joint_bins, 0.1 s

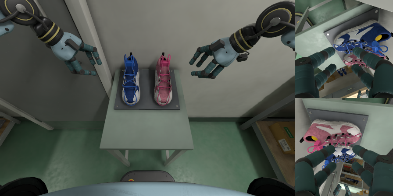R joints 100 68 -88 113 -71 69 39, 491 -184 1052, 21 48 -85, -97 -1 -25, 30, tips 19 -23 131, 19 23 131, -19 23 131, -19 -23 131. L joints 108 64 -96 105 -67 76 17, 497 206 1052, 13 -40 -91, 90 -33 27, 30, tips 19 23 131, 19 -23 131, -19 -23 131, -19 23 131. Torso joints 682. Base. Head 0 55. Camera 141 0 1371, 56 0 -83, 0 -100 0

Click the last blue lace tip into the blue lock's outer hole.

129 128 128 125 130 134 128 68 128 128 128 128 128 128 128 128 128 128 128 128 129 133 127 132 128 126 143 69 128 128 128 128 128 128 128 128 128 128 128 128 128 128 128 128 128 128
